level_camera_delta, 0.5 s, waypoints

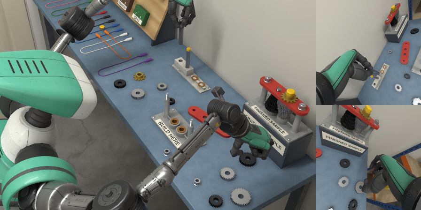R 259 867 750, -1 100 0, 98 1 18, 24, tips 17 20 107, 16 74 107, 6 44 74, -10 40 66, -21 39 60. L 83 730 1206, 6 100 -1, -100 6 5, 2, tips 16 -37 124, 21 -49 125, 4 -60 126, -12 -49 122, -27 -51 109. Base. Camera 1001, 0 67 74, 100 -1 0

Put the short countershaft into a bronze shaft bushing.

R500500500500500500501t500500500i500500500m500500500r500500500l500500500 L484531358500501500498t500488496i500504499m501511495r500500500l500500500 B500500500
